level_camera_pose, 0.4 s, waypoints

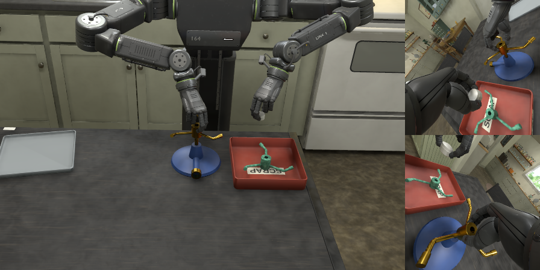R 8 719 1110, -3 100 -2, 51 0 -86, 23, tips 14 22 104, 20 57 105, 6 58 105, -8 36 47, -19 35 43. L 200 671 1113, 0 100 0, 61 0 79, 20, tips 12 -23 104, 20 -56 105, 5 -57 106, -9 -36 47, -18 -35 43. Base. Camera 1608, 2 56 83, 100 -4 0
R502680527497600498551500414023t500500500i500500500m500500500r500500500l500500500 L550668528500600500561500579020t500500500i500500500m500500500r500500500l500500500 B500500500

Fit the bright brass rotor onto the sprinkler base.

R502683527497600498551500414009t501522493i499490497m499487495 L550668528500600499562501579004t500491498i499503499m500507498l500501501
